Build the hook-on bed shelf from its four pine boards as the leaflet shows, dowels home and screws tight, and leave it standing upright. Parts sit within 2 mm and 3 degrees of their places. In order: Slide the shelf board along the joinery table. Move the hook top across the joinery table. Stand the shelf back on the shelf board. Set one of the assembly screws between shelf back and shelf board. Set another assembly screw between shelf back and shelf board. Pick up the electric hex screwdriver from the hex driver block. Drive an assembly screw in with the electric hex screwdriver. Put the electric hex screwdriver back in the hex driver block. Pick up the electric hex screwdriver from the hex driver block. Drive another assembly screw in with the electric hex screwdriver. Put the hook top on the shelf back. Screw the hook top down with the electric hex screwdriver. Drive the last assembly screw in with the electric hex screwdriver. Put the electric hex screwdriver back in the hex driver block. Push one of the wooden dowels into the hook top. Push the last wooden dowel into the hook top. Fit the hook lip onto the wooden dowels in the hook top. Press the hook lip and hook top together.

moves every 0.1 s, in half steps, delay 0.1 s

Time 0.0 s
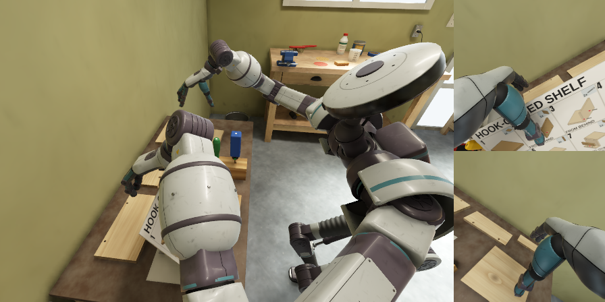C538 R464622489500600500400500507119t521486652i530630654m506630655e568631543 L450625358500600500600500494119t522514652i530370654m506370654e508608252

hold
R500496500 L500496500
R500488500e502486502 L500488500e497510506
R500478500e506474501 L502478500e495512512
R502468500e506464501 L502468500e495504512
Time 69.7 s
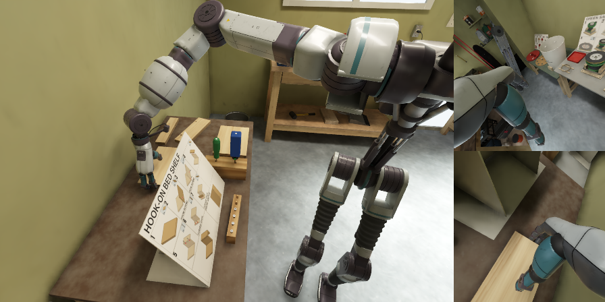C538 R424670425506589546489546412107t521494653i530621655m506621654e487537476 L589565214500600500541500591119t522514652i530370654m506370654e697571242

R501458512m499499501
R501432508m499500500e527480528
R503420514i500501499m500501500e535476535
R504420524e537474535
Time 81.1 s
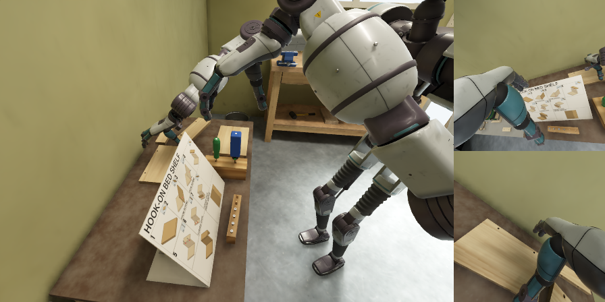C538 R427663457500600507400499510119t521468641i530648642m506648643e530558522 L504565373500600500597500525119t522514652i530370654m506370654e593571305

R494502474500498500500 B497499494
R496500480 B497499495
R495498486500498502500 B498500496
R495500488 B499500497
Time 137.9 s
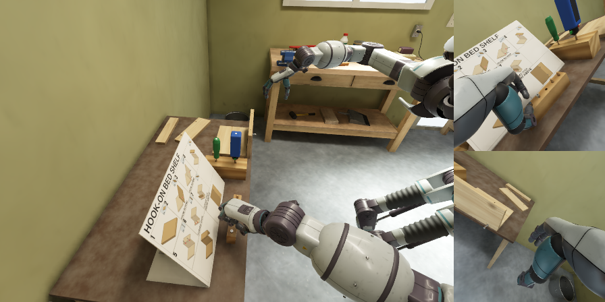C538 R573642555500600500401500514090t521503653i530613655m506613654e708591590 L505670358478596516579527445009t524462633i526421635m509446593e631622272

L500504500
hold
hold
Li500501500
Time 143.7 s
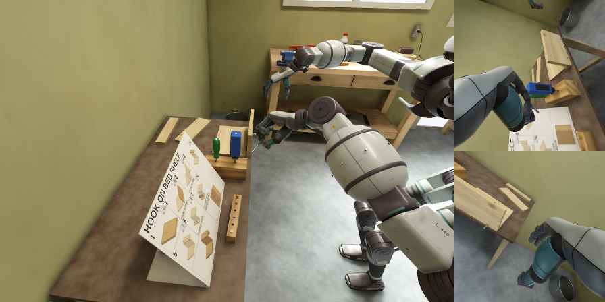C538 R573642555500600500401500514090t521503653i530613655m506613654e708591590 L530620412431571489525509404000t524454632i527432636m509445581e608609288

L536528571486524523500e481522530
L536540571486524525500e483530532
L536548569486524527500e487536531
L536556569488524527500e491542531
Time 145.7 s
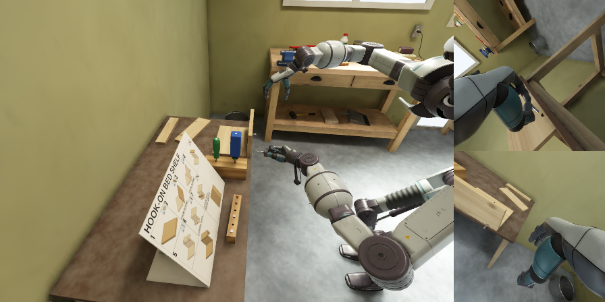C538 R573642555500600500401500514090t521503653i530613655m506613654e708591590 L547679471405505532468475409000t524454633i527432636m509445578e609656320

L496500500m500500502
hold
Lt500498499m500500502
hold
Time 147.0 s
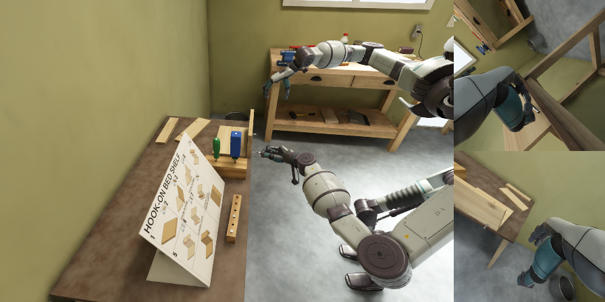C538 R573642555500600500401500514090t521503653i530613655m506613654e708591590 L544679470404505529471475408000t524454633i528432636m509445581e608656321

L496500502500498502500
L492500503500496504500
L492502505
L494500505
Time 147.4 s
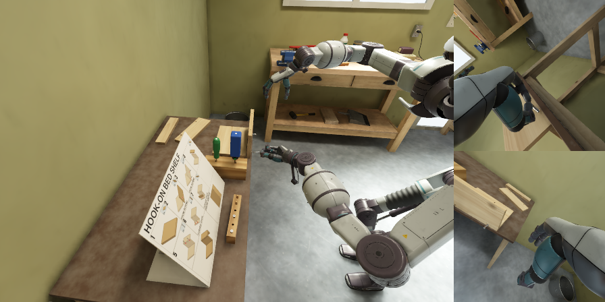C538 R573642555500600500401500514090t521503653i530613655m506613654e708591590 L542679471404504527473474407000t524454633i528432636m509445581e609657322

L494500503
L494500503
L494500503
L492498501
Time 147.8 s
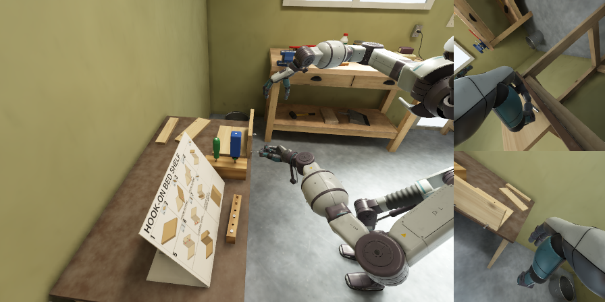C538 R573642555500600500401500514090t521503653i530613655m506613654e708591590 L541679471404504527473474407000t524454633i528432636m509445581e609657323

L492500501
L494500501
L496500500
hold
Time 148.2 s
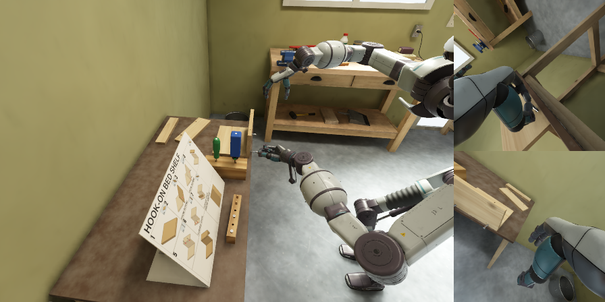C538 R573642555500600500401500514090t521503653i530613655m506613654e708591590 L540679472404504527473474407000t524454633i528432635m509445581e608657324

L498500500
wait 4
L498500500
L496500500
L492500501
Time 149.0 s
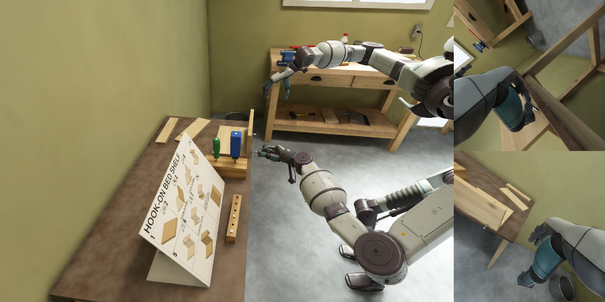C538 R573642555500600500401500514090t521503653i530613655m506613654e708591590 L540679472404504527473474407000t524454633i528432635m509445581e608657324

L492500501
L490500501
L492500503
L492498503
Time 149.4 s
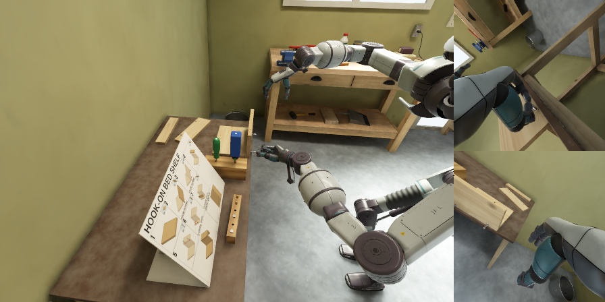C538 R573642555500600500401500514090t521503653i530613655m506613654e708591590 L537679472404504527473474407000t524454633i528432635m509445581e607657324

hold
L496500500
hold
hold
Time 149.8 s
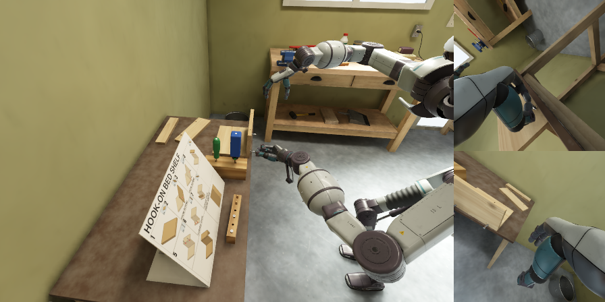C538 R573642555500600500401500514090t521503653i530613655m506613654e708591590 L537679472404504527473474407000t524454633i528432635m509445581e607656325

hold
Lt500499499i500501499
Lt499500500i500501500
Lt500501500i500499500
hold
Lt500502500i500498500
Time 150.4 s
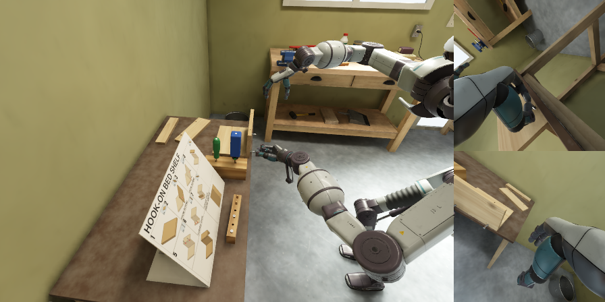C538 R573642555500600500401500514090t521503653i530613655m506613654e708591590 L537679472404504527473474407000t524455633i528432635m509445581e607656325

Lt500503500i499496500m500501502
Lt500506500i499492500m500501507
Lt500509500i498490500m500500507
Lt500511502i498489500m500500508
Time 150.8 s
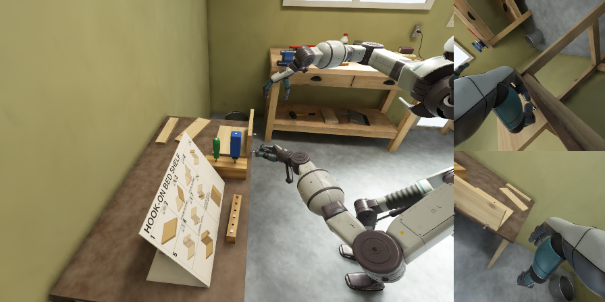C538 R573642555500600500401500514090t521503653i530613655m506613654e708591590 L537679472404504527473474407001t524458633i527428635m509446583e607656325

Lt500507501i499492500m500500506
Lt500503500
hold
Lm500500501
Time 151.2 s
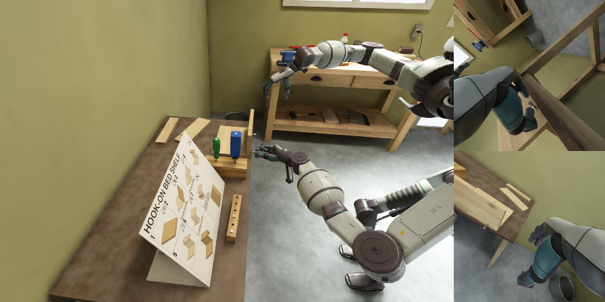C538 R573642555500600500401500514090t521503653i530613655m506613654e708591590 L537679472404504527473474407016t524467634i526416635m509446592e607656325

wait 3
L502500500
L506500499
L512500497
L522500496
L538500495
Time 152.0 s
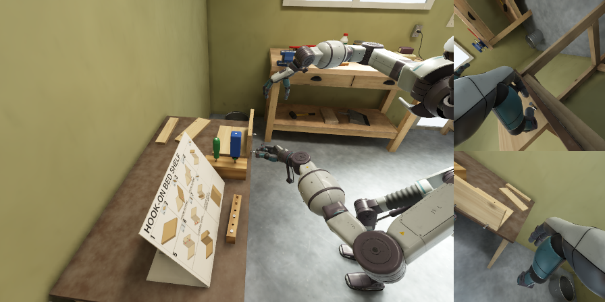C538 R573642555500600500401500514090t521503653i530613655m506613654e708591590 L538679472404504527473474407016t524467633i526416635m509446593e608657324

L558500493
L560500493
L546500494e511506489
L526500496e503502494
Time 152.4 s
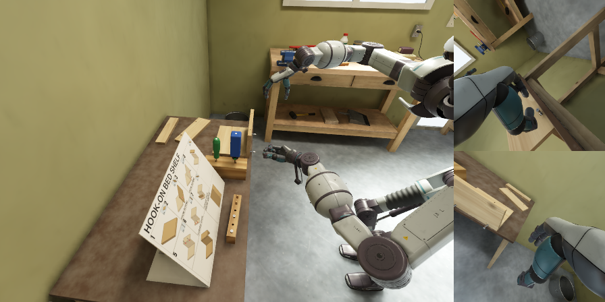C538 R573642555500600500401500514090t521503653i530613655m506613654e708591590 L549679470404504527473474407016t524467633i526416635m509446593e611659321

Le502502498
hold
hold
hold
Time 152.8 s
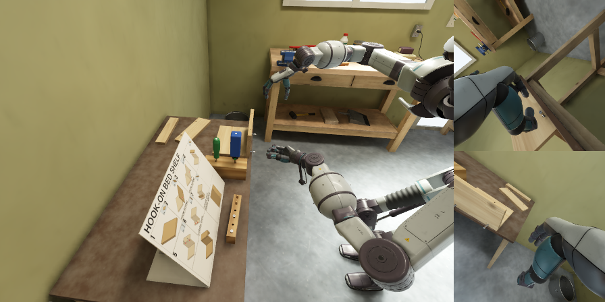C538 R573642555500600500401500514090t521503653i530613655m506613654e708591590 L551679470404504527473474407016t524467633i526416635m509446593e612660320

Lt500501501i500499502m500500501
Lt501508510i499489512m499499514
Lt501523519i500472519m498488538
Lt499536518i502463515m497453556
Lt500536508i505468505m498428545
Lt497524500i505485500m499437522
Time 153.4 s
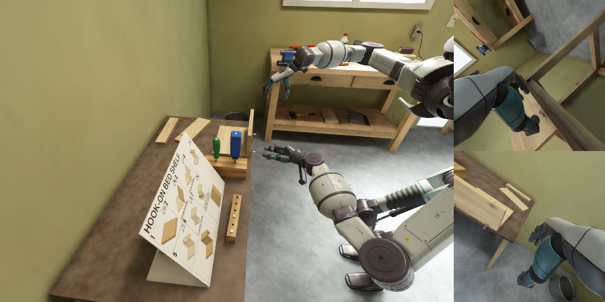C538 R573642555500600500401500514090t521503653i530613655m506613654e708591590 L551679470404504527473474407058t525489652i525388654m507433632e612660320

Lt498512498i503493499m500469503
Lm500489499
Lm500496500
Li500502501m500501500
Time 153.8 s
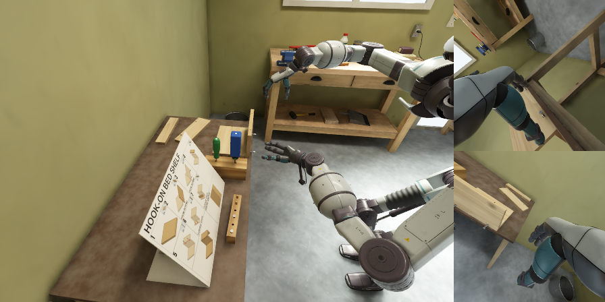C538 R573642555500600500401500514090t521503653i530613655m506613654e708591590 L551679470404504527473474407119t522514652i530370654m506373654e612660320

L498494498500500498500t500496501i500506501m500507500
L496482496499500494500t500493501i500509501m500510500
L491460491499498488500t500490501i500510500m500511500
L487436485498496482500t499490501i500510500m500511501
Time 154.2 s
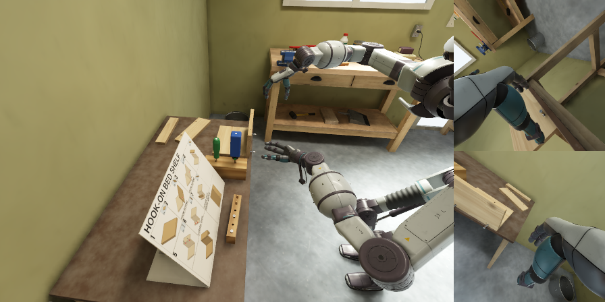C538 R573642555500600500401500514090t521503653i530613655m506613654e708591590 L551678470404505527473475407113t522510653i530377655m506377654e610658320

L478416480498494474500t499489500i500510500m500511500
L476400476497494468500t499489500i500510500m500511500
L474390474497492466500t500489500i500511500m500511500e442370485
L471388472497492466500t500490500i500511500m500511500e451366486
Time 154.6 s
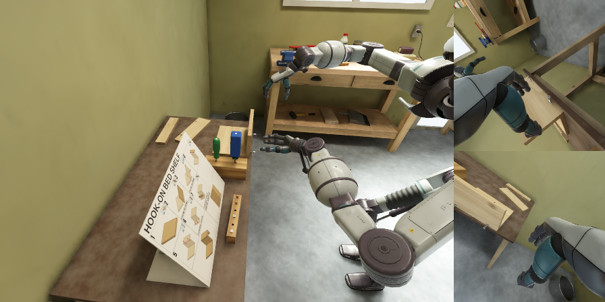C538 R573642555500600500401500514090t521503653i530613655m506613654e708591590 L547659465406525523472479406083t521495653i530391655m506393654e598633316

L471388472497492464500t500489500i500510500m500505500
L469388471497492464500t500491500i500504500m500505500
L467390471497492462500t500501500m500502500
L467396471499492462500t501498500i500504500m500504500
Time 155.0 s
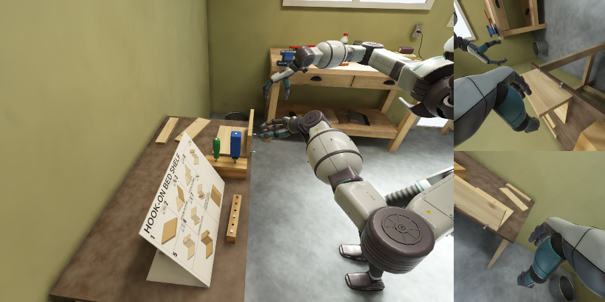C538 R573642555500600500401500514090t521503653i530613655m506613654e708591590 L541637458413547517473484405062t521483653i530402655m506401655e591608314

L465406469499492462500t500499500i500501500m500501500
L465416469496492460500t500498500i500501500m500501500
L465426469496490460500t500494499i500503499m500501499
L465436471497490462500t500498500i500499500m500499500e493446513
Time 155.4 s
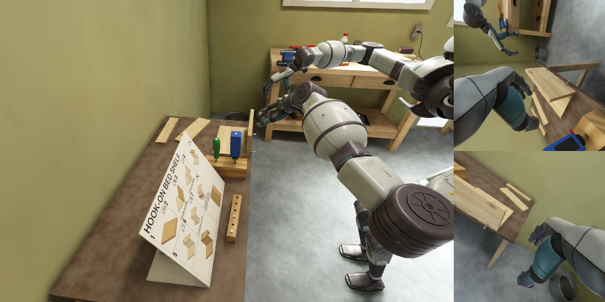C538 R573642555500600500401500514090t521503653i530613655m506613654e708591590 L535619452429569511474489404060t521483653i530403655m506403655e590592314

L465448471497492462500i500499500m500499500e493458515
L463458469497492462500e492470519
L465472469497492462500e490484523
L465482469499490462500e490490523
